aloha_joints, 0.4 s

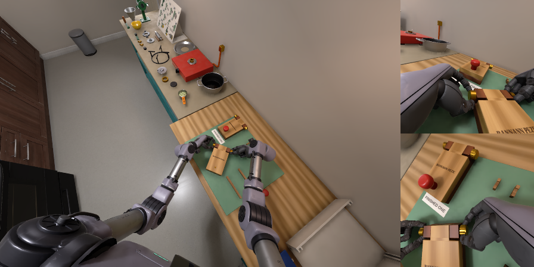R joints 29 -8 55 25 -76 39, 540 -63 900, -38 75 -53, 69 -15 -71, 7, tips 13 31 124, 22 62 124, 5 44 69, -11 40 61, -27 38 56. L joints 5 -7 79 45 -38 -3, 538 69 900, 18 -74 -64, -98 -15 -10, 7, tips 15 -33 124, 22 -65 125, 5 -43 66, -12 -41 58, -27 -38 54. Torso joints 708. Base. Camera 217 24 1720, 40 17 -90, 38 -92 0
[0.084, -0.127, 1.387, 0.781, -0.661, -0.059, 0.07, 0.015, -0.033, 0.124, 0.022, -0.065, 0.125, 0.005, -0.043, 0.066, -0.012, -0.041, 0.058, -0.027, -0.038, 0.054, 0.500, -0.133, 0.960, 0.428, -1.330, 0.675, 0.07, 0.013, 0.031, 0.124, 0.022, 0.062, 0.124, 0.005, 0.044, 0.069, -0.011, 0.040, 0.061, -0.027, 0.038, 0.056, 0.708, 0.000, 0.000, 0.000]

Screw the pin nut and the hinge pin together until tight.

[0.063, -0.099, 1.372, 1.016, -0.569, -0.305, 0.00, 0.017, -0.047, 0.119, 0.021, -0.048, 0.119, 0.005, -0.044, 0.063, -0.012, -0.042, 0.056, -0.027, -0.039, 0.052, 0.644, -0.122, 0.716, 0.446, -1.379, 0.715, 0.00, 0.017, 0.050, 0.118, 0.021, 0.047, 0.119, 0.005, 0.044, 0.065, -0.011, 0.042, 0.057, -0.027, 0.038, 0.053, 0.708, 0.000, 0.000, 0.000]
